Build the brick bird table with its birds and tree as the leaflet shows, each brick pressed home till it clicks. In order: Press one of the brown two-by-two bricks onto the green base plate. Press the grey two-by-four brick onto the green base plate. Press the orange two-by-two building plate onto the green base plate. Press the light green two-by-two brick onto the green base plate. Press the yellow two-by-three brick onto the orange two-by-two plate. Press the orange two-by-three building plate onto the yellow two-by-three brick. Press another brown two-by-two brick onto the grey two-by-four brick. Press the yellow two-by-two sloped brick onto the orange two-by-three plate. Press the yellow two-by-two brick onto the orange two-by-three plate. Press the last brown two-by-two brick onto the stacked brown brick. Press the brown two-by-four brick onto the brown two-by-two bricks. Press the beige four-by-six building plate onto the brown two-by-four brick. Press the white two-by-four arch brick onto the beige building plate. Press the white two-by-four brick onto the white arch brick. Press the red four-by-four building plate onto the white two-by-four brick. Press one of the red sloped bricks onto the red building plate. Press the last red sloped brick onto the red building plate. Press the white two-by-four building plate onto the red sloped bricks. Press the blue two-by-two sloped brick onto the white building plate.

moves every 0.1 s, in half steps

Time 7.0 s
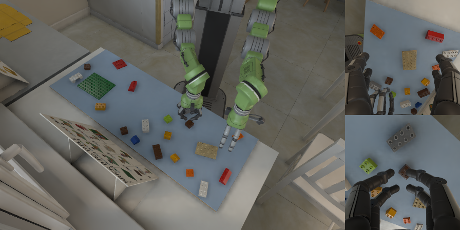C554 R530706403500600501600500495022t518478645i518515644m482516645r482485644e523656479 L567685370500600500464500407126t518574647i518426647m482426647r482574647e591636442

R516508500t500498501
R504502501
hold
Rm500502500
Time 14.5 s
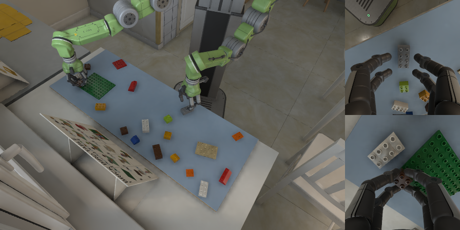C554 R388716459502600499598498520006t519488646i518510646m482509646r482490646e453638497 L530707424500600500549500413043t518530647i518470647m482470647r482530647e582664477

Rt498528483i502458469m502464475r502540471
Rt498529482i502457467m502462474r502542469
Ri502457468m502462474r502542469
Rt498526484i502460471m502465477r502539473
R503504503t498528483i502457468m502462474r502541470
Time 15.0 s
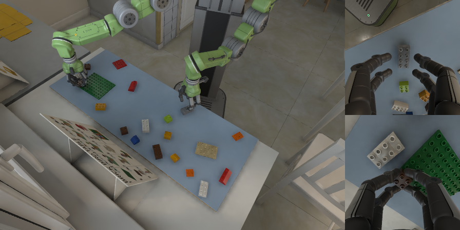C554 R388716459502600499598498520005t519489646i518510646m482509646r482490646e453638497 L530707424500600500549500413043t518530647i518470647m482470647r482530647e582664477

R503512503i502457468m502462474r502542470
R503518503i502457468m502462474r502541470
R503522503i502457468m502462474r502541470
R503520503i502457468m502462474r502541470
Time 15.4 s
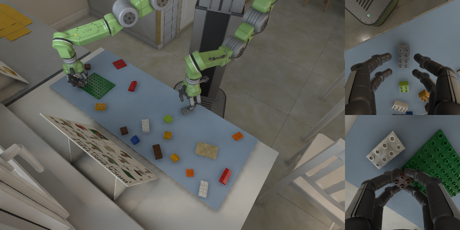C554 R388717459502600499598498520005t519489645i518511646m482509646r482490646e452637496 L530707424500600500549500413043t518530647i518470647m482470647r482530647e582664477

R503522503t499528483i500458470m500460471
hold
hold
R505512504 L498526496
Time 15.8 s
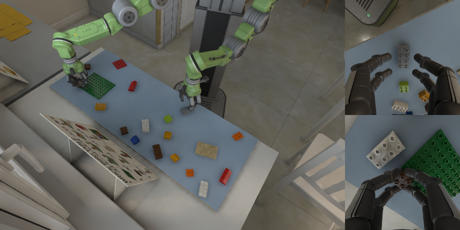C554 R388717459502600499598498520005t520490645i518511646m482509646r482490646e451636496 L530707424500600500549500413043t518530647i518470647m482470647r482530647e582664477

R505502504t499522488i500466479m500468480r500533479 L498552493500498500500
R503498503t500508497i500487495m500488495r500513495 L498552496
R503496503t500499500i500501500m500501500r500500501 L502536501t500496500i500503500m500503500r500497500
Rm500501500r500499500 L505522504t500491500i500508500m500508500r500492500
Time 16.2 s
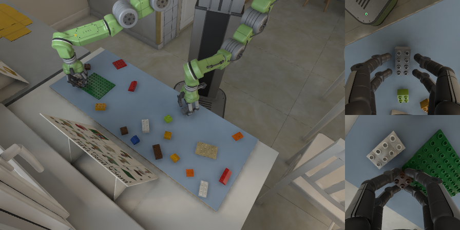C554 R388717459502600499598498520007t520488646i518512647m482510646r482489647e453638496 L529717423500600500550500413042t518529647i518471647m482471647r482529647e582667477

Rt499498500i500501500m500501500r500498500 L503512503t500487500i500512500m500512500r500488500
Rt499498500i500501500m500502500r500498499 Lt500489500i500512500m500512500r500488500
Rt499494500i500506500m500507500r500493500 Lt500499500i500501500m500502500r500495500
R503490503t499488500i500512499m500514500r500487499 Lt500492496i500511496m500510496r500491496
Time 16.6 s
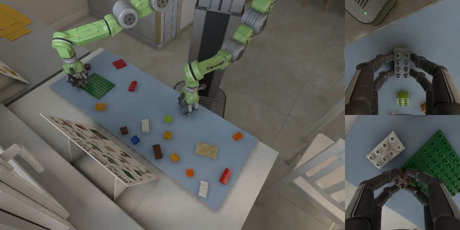C554 R388717459502600499598498520014t519485646i518515647m482513646r482486647e453638497 L529718423500600500550500413028t518521648i518477648m482477648r482522648e583668478

R504480501t499488500i500512499m500514500r500487499 L503500503t500480490i500528487m500527487r500474487
R504464501t499494500i500507500m500508500r500493500 L503494503t500469484i500542477m500541477r500460477
R510456498500498500500t500503500i500498500m500498500r500502500 L503484503t500467482i500545473m500544473r500457474
R533456478500492500500t500504500r500504500 L502470501t500468483m500544474r500458475
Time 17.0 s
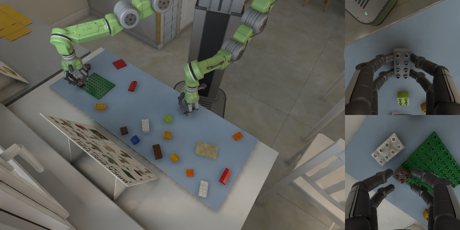C554 R388711459502600499598498520033t518475646i518524646m482524646r482475646e454639497 L530717423500600500550500413025t518519646i518478646m482479646r482520646e583668478

R567464454500484500500t500504500r500504500 L502460501
R596472431500474500500i500496499m500496499r500504499 L503458500
R610474420500464500500t500510497i500486495m500486495r500514495 L503462500
R618476413501454498500t500501500i500498500m500497500r500502500 L502472501
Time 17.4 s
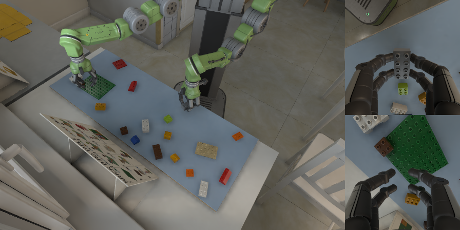C554 R406704446501600499593499537020t519481646i518517645m482517645r482482645e466644494 L530709423500600500550500413024t519519646i518478646m482479646r482520646e582665477

R617480412501450498500t500507498i500490497m500489497r500510497 L502484501
R618484410500446500500t500496502i500507503m500507503r500494503
R617486412500446500500m500507502 L502496501
R618488413500446500500
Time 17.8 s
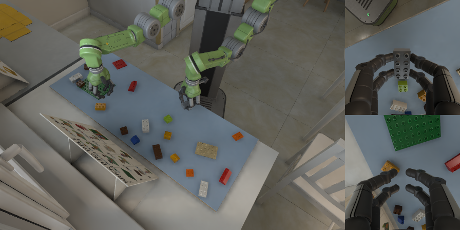C554 R430701427500600500572500569018t519482646i518516646m482516646r482484646e479646486 L530707423500600500550500413024t519519646i518478646m482479646r482520646e582664477

R618490413500446500500
R617492412498448499500
R617494412498452499500r500499500
R618500413498456499500e545474449 Le498502499
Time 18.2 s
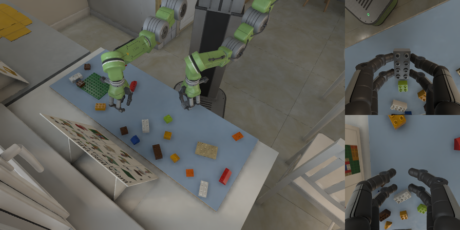C554 R455700409500600501541499591023t519480646i518520647m482520647r482481646e490643477 L530707423500600500550500413024t519519646i518478646m482479646r482520646e582664477

R613504417497462500500
R597506430497476500500
R576510446497490500500
R549510465
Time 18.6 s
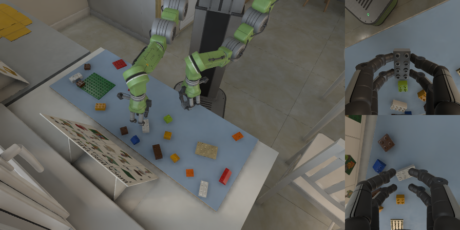C554 R476701393500600500522500597023t519480647i518520647m482520647r482480646e498639468 L530707423500600500550500413024t519519646i518478646m482479646r482520646e581665477

R528508482498500499500
R511502493
R503498500
hold
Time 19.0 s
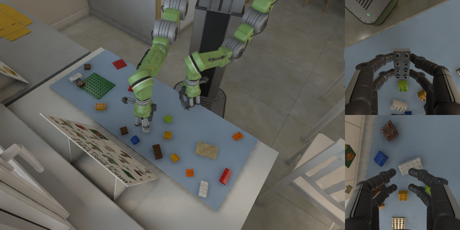C554 R479703391500600500522500598023t519480647i518520647m482520647r482480646e499638465 L530707423500600500550500413024t519519646i518478646m482479646r482520646e582665477

hold
hold
hold
R500498503
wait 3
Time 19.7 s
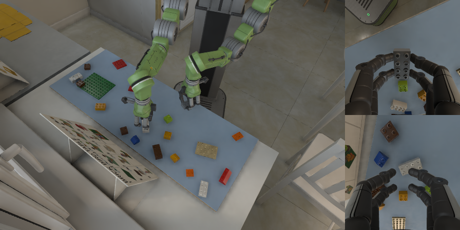C554 R479703391500600500522500597023t519480647i518520647m482520647r482480646e499638466 L530707423500600500550500413024t519519646i518478646m482479646r482520646e582665477

B503502504
B511507515
B523514531
R507502495 B533521545
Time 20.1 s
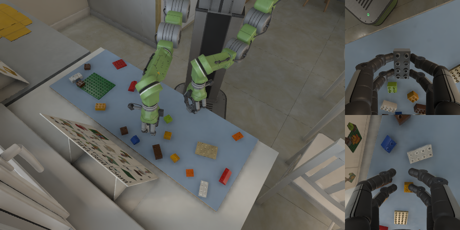C554 R490702380501600499516501599023t519480647i518520647m482520647r482480646e504638457 L539706415500600499555499417024t519519646i518478646m482479646r482520646e586665472

B540525554
B542527557
B539526553
B533522545
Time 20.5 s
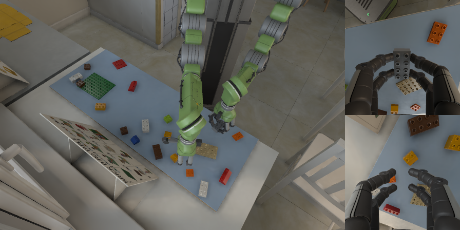C554 R526703348500600500500500600023t519480647i518520647m482520647r482480646e526638429 L568708390500600500568501426024t519519646i518478646m482479646r482520646e604665457

B523514532
B511507517
hold
hold
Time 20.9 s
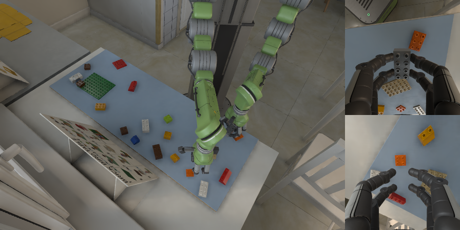C554 R535703342500600500496500600023t519480647i518520647m482520647r482480646e535639420 L576707387500600500571500429024t519519646i518478646m482479646r482520646e612665452

hold
hold
hold
hold
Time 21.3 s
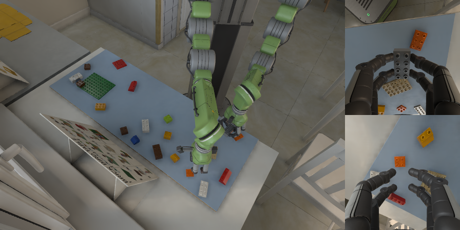C554 R535703342500600500496500600023t519480647i518520647m482520647r482480646e535638420 L575707387500600500571500429024t519519646i518478646m482479646r482520646e611665452

hold
hold
hold
hold
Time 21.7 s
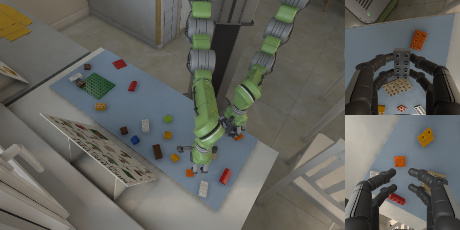C554 R535703342500600500496500600023t519480647i518520647m482520647r482480646e535638420 L575707387500600500571500429024t519519646i518478646m482479646r482520646e611665452

R498510499
R495518496
R495518496
R498510499 Lt500469484i500545472r500459476
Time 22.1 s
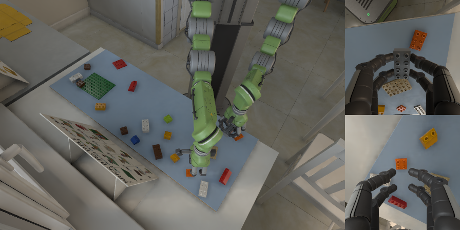C554 R534706341500600500496500600023t519480647i518520647m482520647r482480646e534638419 L575707387500600500571500429024t519519646i518478646m482479646r482520646e611665452

R500504503
hold
hold
hold
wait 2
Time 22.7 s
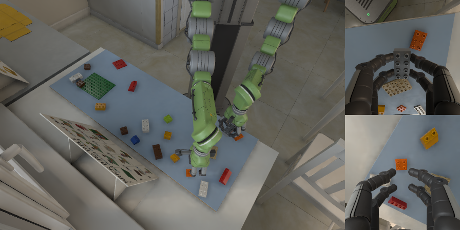C554 R534707341500600500496500600023t519480647i518520647m482520647r482480646e534639419 L575707387500600500571500429024t519519646i518478646m482479646r482520646e611665452

R503528500
R504554498499498502500
R504552501
R503534503
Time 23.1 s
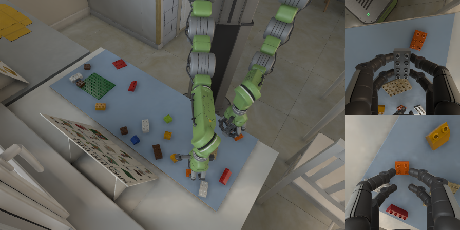C554 R534716340500600500495500600023t519480647i518520647m482520647r482480646e535640417 L575707387500600500571500429024t519519646i518478646m482479646r482520646e611665452

R502520504
R502512504t500503500i500497500m500497500r500502500
R500506503500500500500t500505500i500495500m500495500r500505500
Ri500495500
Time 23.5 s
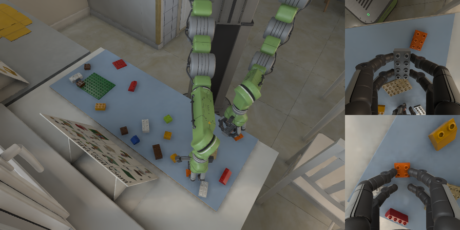C554 R534719340500600500495500600018t519484647i518518647m482517647r482483646e535640416 L575707387500600500571500429024t519519646i518478646m482479646r482520646e611665452

Rt500505500i500495500m500495500r500505500
Rt500505500i500499500m500495500r500505500
R502500504t500501500i500497499m500499500r500501500
Rt500512495i500481492m500484493r500516493
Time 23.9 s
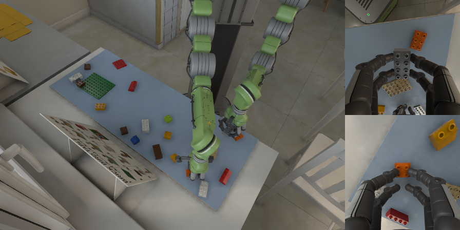C554 R534718340500600500495500600015t519486647i518517647m482513647r482487646e535639416 L575707387500600500571500429024t519519646i518478646m482479646r482520646e611665452

Rt500510495i500482493m500486494r500513494
Rt500511495i500482492m500488494r500512494
Ri500480492m500492496r500508496
Rt500513494i500479491m500491495r500509495
R502494504i500478490m500490495r500510495
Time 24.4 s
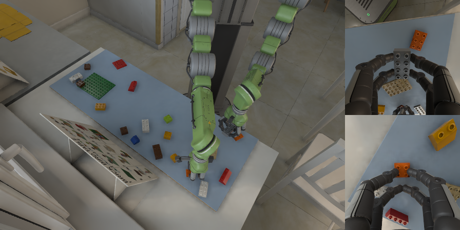C554 R534718340500600500495500600015t519486647i518517647m482506643r482494643e535640416 L575707387500600500571500429024t519519646i518478646m482479646r482520646e611665452

R502484504t500514493i500477489m500489494r500511494
R500470503t500515493i500475489m500488494r500512494
R496458507t500516492i500474488m500487493r500513493
R476456532500502500500t500517492i500473487m500486492r500514493
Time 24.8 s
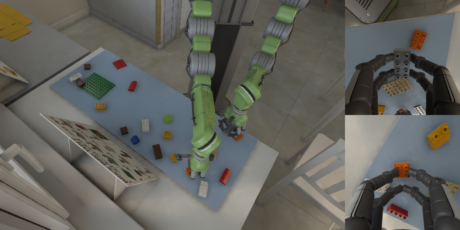C554 R534713341500600500495500600015t519486646i518517647m482505643r482494643e534640418 L575707387500600500571500429024t519519646i518478646m482479646r482520646e611665452

R452460559500504500500t500518491i500472486m500484491r500515492
R429466584500508500500t500519491i500471485r500517491
R414470598502510501500t500520490i500470484m500483490r500518490
R406476604503512500500i500468483m500481489r500519489
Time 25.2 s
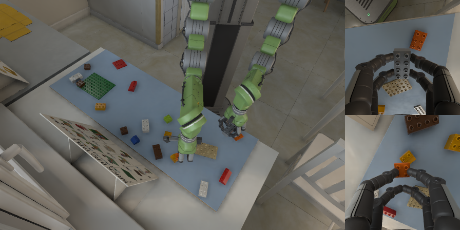C554 R520706356500600498500502600015t519486646i518517647m482505643r482495643e529649434 L575707387500600500571500429024t519519646i518478646m482479646r482520646e611665452

R406482604503514500500t500521489r500519489
R405488606504516501500t500522489i500466482m500479488r500520488
R407492607504516501500t500523488i500465480m500478487r500522487
R405494606504516501500
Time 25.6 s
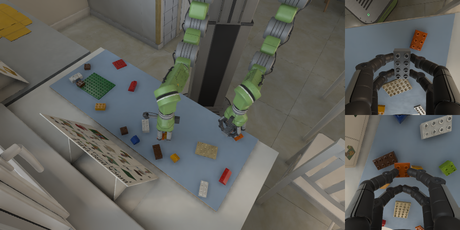C554 R500703378500600499511501599015t519486646i518517647m482505643r482495643e523654451 L575707387500600500571500429024t519519646i518478646m482479646r482520646e611665452

R405496606503518500500
R405498606503518500500
R407502607503518503500
R407504607503518503500
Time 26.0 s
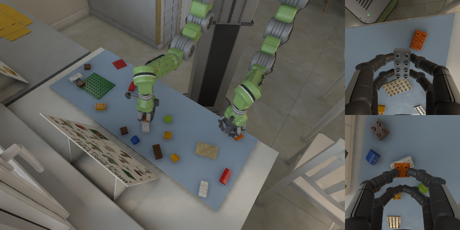C554 R479702399500600499524501597015t519486646i518517647m482505643r482495643e519656464 L575707387500600500571500429024t519519646i518478646m482479646r482520646e611665452

R405504606503518500500
R405504606503518500500
R404506607503518503500
R404508607503518503500
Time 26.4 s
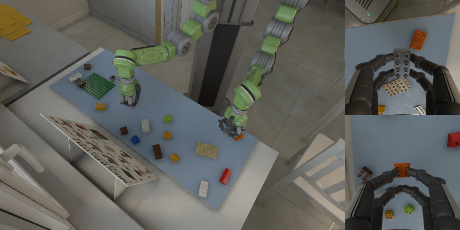C554 R459703421500600499537500593015t519486646i518517647m482505643r482495643e515656472 L575707387500600500571500429024t519519646i518478646m482479646r482520646e611665452

R407508607502518501500
R407510607502516501500
R405510606502516501500
R405512606502514501500
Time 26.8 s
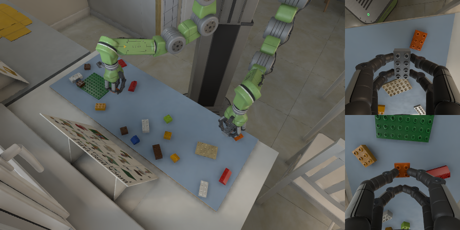C554 R438706442501600500548500588015t519486646i518517647m482505643r482495643e507655476 L575707387500600500571500429024t519519646i518478646m482479646r482520646e611665452

R407514607502512501500e442488520
R407516607502512504500e437484523
R409516604502510504500
R422516591
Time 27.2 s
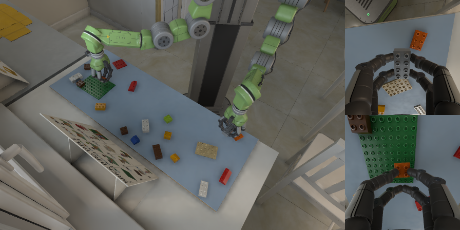C554 R418709464501600500555500584015t519486646i518517647m482505643r482495643e493652480 L575707387500600500571500429024t519519646i518478646m482479646r482520646e611665452

R439514571
R461510548
R477504528
R491502514
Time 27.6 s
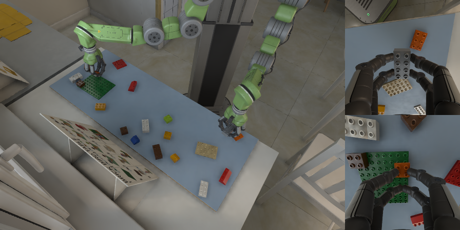C554 R408712474500600500555500583015t519486646i518517647m482505643r482495643e485650483 L575707387500600500571500429024t519519646i518478646m482479646r482520646e611665452

R499500504
hold
hold
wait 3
R503498500
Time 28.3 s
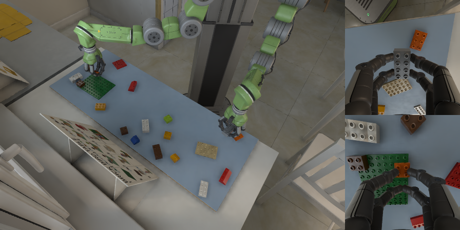C554 R408712475500600500555500583015t519486646i518517647m482505643r482495643e485650483 L575707387500600500571500429024t519519646i518478646m482479646r482520646e611665452

hold
Lt500470485m501544473r501459477
hold
hold
R502506501503500500500
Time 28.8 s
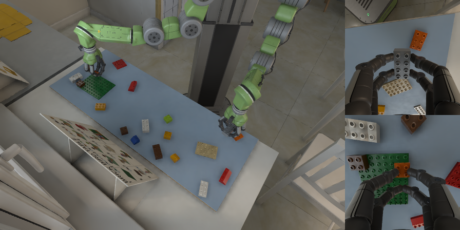C554 R408712474500600501555500583015t519486646i518517647m482505643r482495643e485650483 L575707387500600500571500429024t519519646i518478646m482479646r482520646e611665452

R503514500506498499500
R501514498
R502512501503500500500
R500510503
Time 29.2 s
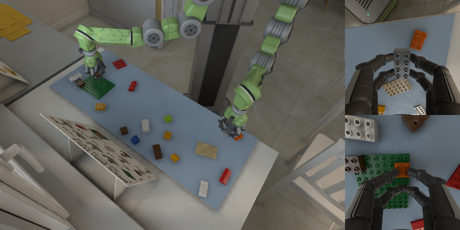C554 R408716474500600504555497584015t519486646i518517647m482505643r482495643e485651482 L575707387500600500571500429024t519519646i518478646m482479646r482520646e611665452

R503508503
hold
hold
hold
R503508503
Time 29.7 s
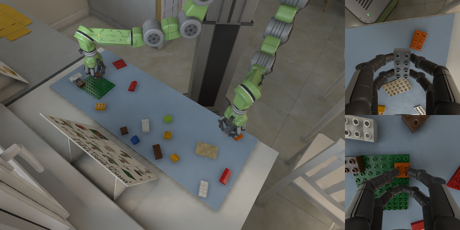C554 R408716474500600504555497584015t519486646i518517647m482505643r482495643e485651482 L575707387500600500571500429024t519519646i518478646m482479646r482520646e611665452

R503516503
R503520503
R502520501
R503520503t500524487i500463479m500477486r500523486
